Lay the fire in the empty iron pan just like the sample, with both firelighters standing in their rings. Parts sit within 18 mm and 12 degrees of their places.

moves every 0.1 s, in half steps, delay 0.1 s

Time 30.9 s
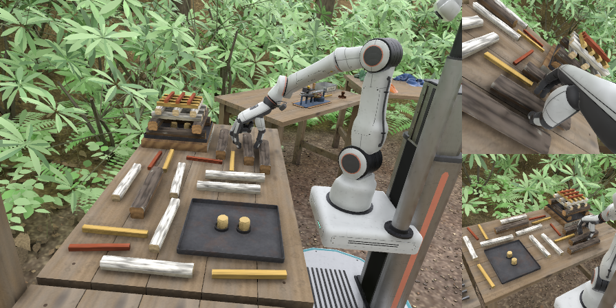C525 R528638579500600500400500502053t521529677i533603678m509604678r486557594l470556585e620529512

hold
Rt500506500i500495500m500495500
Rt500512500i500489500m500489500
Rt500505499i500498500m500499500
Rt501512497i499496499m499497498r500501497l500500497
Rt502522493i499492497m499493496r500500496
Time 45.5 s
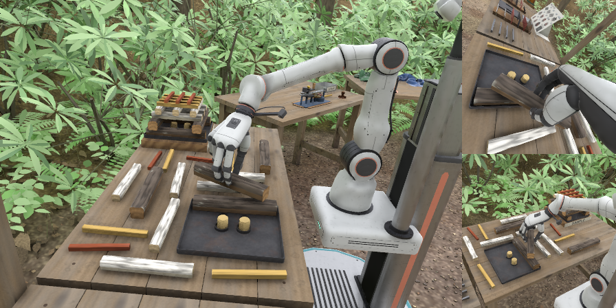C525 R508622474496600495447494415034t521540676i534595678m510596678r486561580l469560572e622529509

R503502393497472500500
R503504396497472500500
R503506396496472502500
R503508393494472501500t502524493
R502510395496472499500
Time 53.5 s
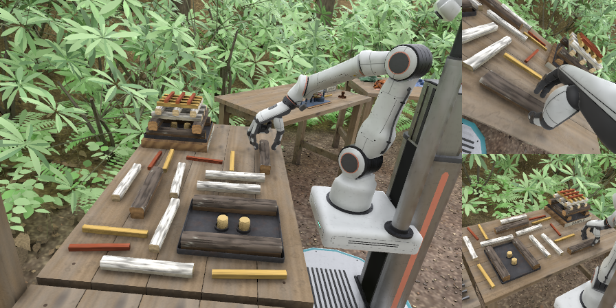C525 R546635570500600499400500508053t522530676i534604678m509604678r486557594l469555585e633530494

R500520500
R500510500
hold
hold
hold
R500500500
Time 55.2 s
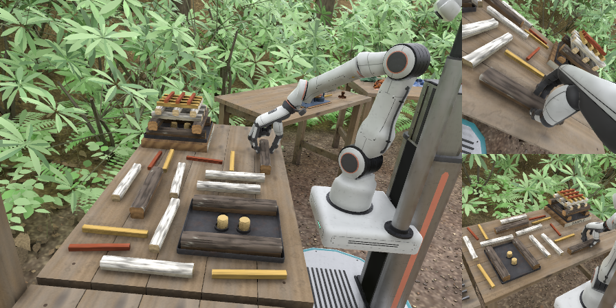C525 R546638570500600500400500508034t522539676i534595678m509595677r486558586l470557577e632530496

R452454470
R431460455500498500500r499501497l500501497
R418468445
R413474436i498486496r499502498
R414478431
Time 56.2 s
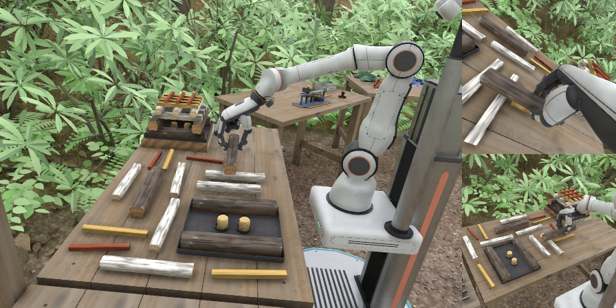C525 R510623541501600501400500507034t522539676i534595678m509595677r486561580l469559572e634529504

R451488402499498502500
R464490397
R475490393
R490490393
R504492392
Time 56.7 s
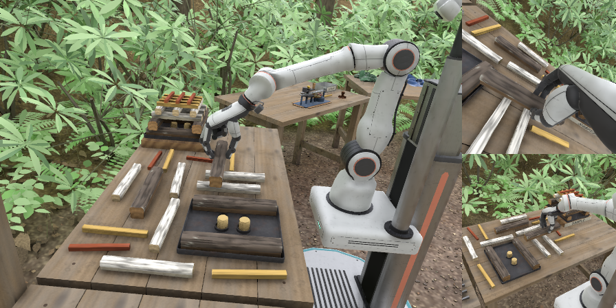C525 R498620511500600501400500506034t522539676i534595678m509595677r486561580l469559572e631529508

R519496393
R530496395
R542496397
R549496403
R557498407
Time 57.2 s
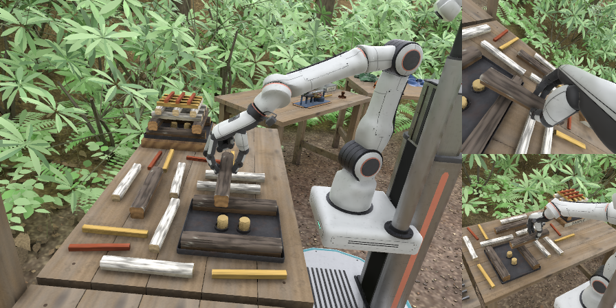C525 R504620486499600501400499506034t522539676i534595678m509595677r486561580l469559572e635529512

R563498412
R568502416
R572502417
R573504425498498496500
R568504434
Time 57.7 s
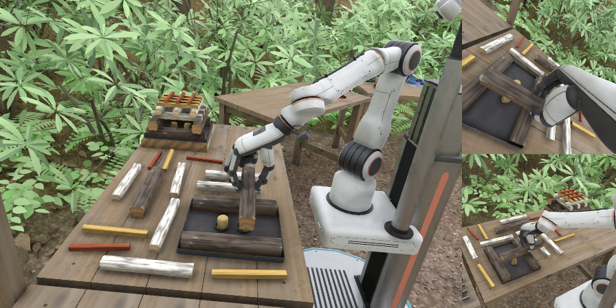C525 R523620459498600501400498506034t522539676i534595678m509595677r486561580l469559572e639531519

R556508448
R543510463
R528508479
hold
R502498501498500499500
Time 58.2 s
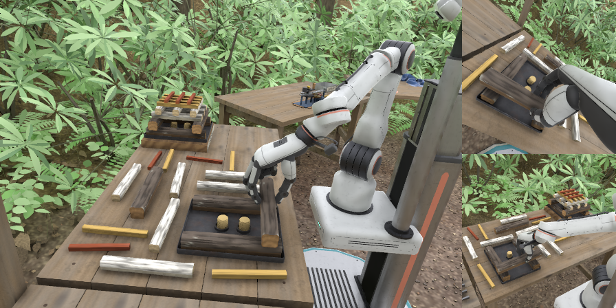C525 R535622448499600500400499506034t522539676i534595678m509595677r486561580l469559572e637531524

hold
hold
R499510502498498499500
R499522502
R500524503
R500514503
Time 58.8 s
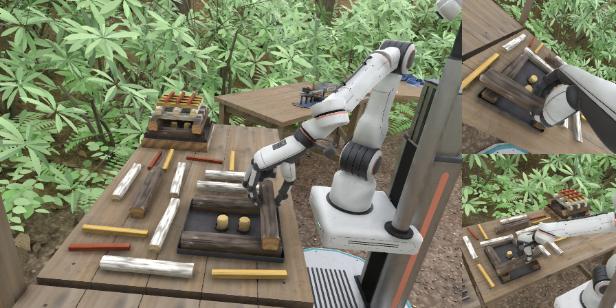C525 R534625448500600500400500505034t522539676i534595678m509595677r486561580l469559572e636531523

R500506503
hold
hold
hold
hold
R500502503t502521494i498489497m500490497
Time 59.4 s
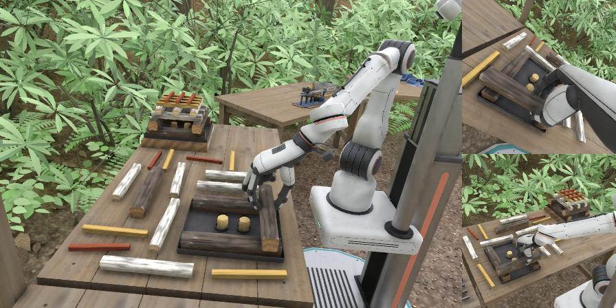C525 R534627448500600500400500505034t522539676i534595678m509595677r486561580l469559572e636531522

Rt501507498i499496499m500497499
Rt500499500i500501500m500501500
R500494500t500499500
R502476501t500499500i500502500m500502500
R495458503t500499500i500502500m500502500
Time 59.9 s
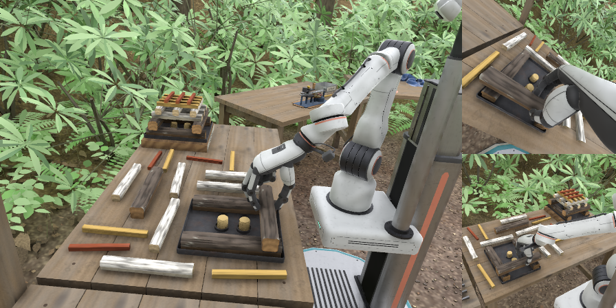C525 R534627448500600500400500505038t522537676i533596678m509596678r486561580l469559572e636531522

R473450511t500494500i500506500m500506500r500499502l500499502
R447454521t500493500i500506500r500500505l501497504
R423466530m500504500r500499506l501497507
R408480535r500499504l500499505
R402492536r500496506l500499503
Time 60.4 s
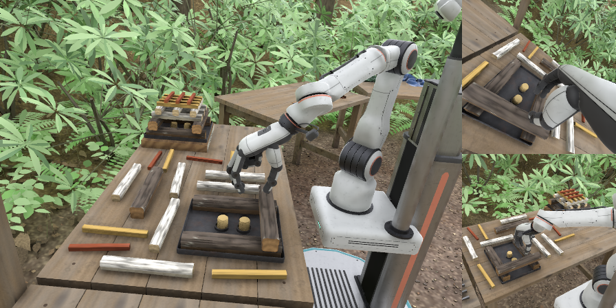C525 R522616453500600500400500505051t522530676i533603678m509603678r486560586l470556578e635530519

R401496537r500497505l501500502
R401502537500498503500r500498505l501500502
R401504537r500500503l501500502
R403508539r500500503l500500503
R403510539
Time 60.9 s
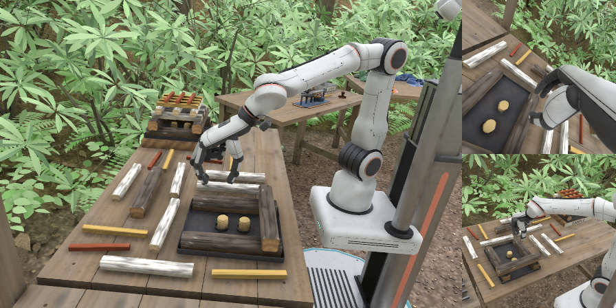C525 R494616462501600500400501504052t522530676i533603678m509603678r486557592l470556582e621529508

R404512537l500500502
R402514536
R404516534
R404516537500500503500
R404518537
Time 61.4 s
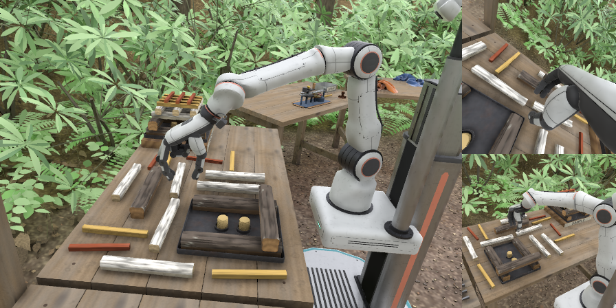C525 R468620472501600500400501504052t522530676i533603678m509603678r486557594l469555584e600532502

R405520536499498504500
R415522531
R426520530
R445520522
R463518516
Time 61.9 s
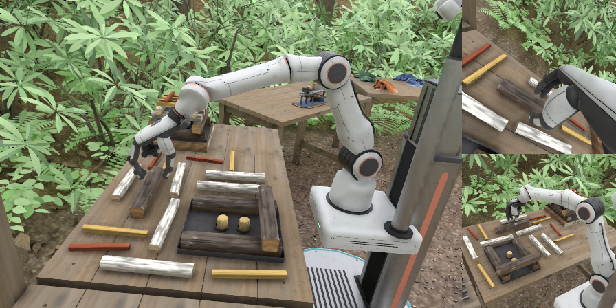C525 R446625480501600500400501502052t522530676i533603678m509603678r486557594l469555584e579541501

R482512506
hold
hold
hold
hold
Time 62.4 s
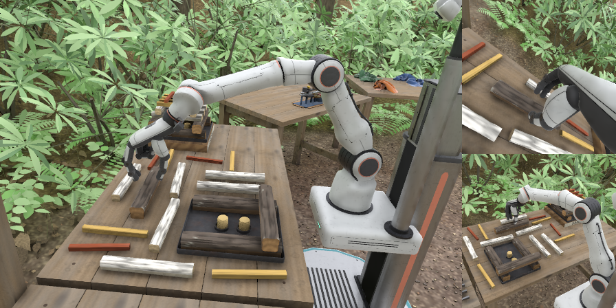C525 R441628482500600500400500503052t522530676i533603678m509603678r486557594l469555584e574543502

hold
R503496500
R504494501
hold
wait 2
R502518501
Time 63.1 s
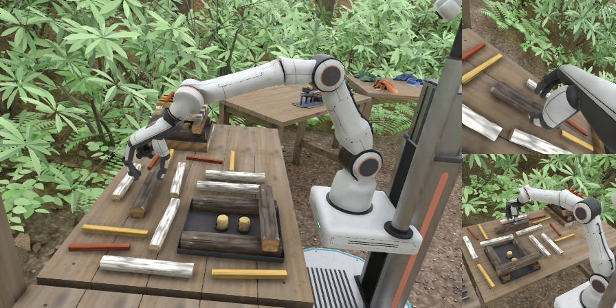C525 R441627482500600500400500503052t522530676i533603678m509603678r486557594l469555584e575543502

R503534503500502500500
R503542503
R503534503
R502528501
R502520501
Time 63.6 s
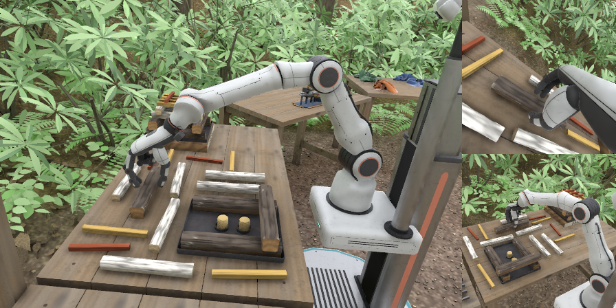C525 R441634482500600500400500503052t522530676i533603678m509603678r486557594l469555584e573544501

R503508500
hold
hold
R502498501
Rt500501500i500498500m500498500
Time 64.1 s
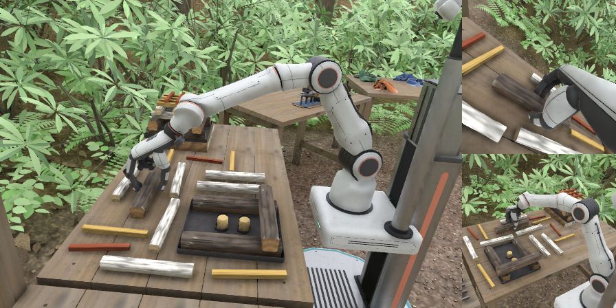C525 R441638482500600500400500503052t522530676i533603678m509603678r486557594l469555584e573544501

Rt500507500i500493500m500492500
Rt500510500i500489500m500489500
Rt500499500i500501500m500501500
Rt500502500i500501500m500500499r500501498l501500499
Rt501514496i499496498m500495497r500500496l501501496
Rt503531492i498483496m499484495r500500496
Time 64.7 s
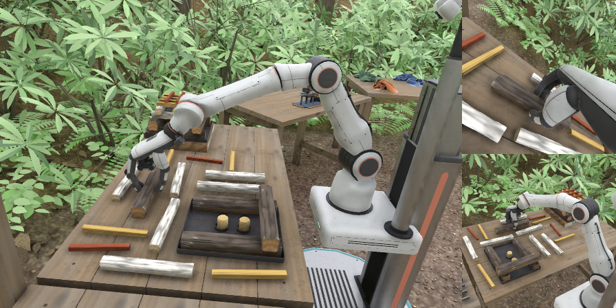C525 R441638482500600500400500503043t522534676i534599678m509598677r486557594l470555584e573544501

Rt502528492m499485496r500500496l501501496
R502494501r500500496l501501497
R504480498t502527492r500500496l501501497
R512464492m500486495r500501496l500501497
R533454473r500501496l500501497
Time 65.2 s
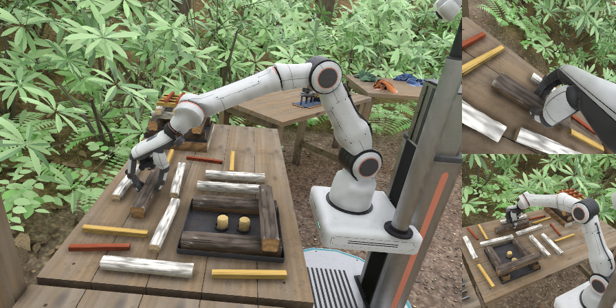C525 R442637482500600500400500504034t522540675i533595677m509595677r486557587l470557578e573544501

R556458455
R570464444r499501496l500501497
R577468439501502498500
R579470436
R578472435r500502499l500500499
